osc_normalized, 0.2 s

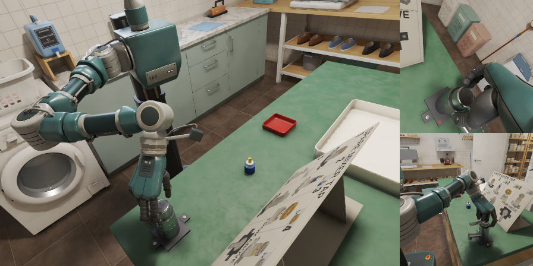R 587 -236 119, -1 0 -100, 65 -76 0, 58, tips 15 10 124, 24 83 126, 6 83 125, -10 40 66, -21 39 60. Camera 955 -288 602, -70 36 -62, 54 84 -12

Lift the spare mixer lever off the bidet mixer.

[0.000, 0.000, 0.000, 0.000, 0.000, 0.000, -0.18, -0.001, 0.015, 0.000, 0.000, -0.016, 0.000, 0.000, -0.019, -0.001, 0.000, 0.000, 0.000, 0.000, 0.000, 0.000]
